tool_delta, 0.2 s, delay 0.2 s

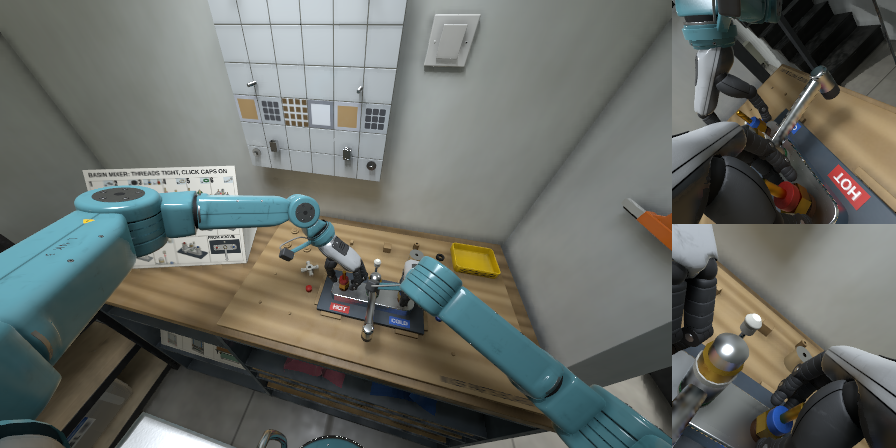R 169 495 291, 0 100 -1, 39 1 92, 33, tips 16 23 124, 24 71 126, 6 71 125. L 20 495 327, 0 100 0, -96 0 30, 33, tips 15 -23 125, 24 -71 125, 6 -71 125. Base. Camera 577, 0 67 74, 100 0 0

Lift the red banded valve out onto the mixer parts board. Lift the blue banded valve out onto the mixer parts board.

R501499499499501531501t500500500i500500500m500500500 L500499499501500528499t500500500i500500500m500500500
